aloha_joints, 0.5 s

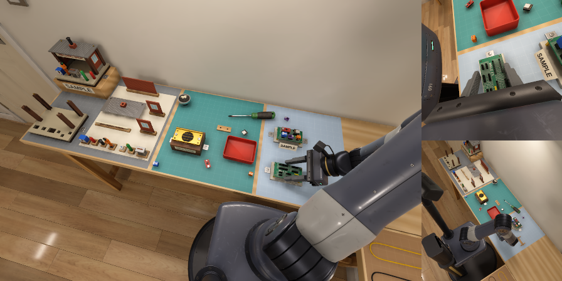R joints 36 46 114 42 58 20, 329 -39 42, 0 69 -72, 100 0 0, 55. Torso joints 547. Base. Head 14 60. Camera 6 169 706, 49 12 -86, 24 -97 0
[0.627, 0.794, 1.984, 0.727, 1.010, 0.344, 0.50, 0.547, 0.000, 0.000, 0.000, 0.242, 1.042]

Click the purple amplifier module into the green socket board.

[0.560, 0.662, 1.956, 0.748, 1.022, 0.436, 0.40, 0.547, 0.000, 0.000, 0.000, 0.242, 1.041]
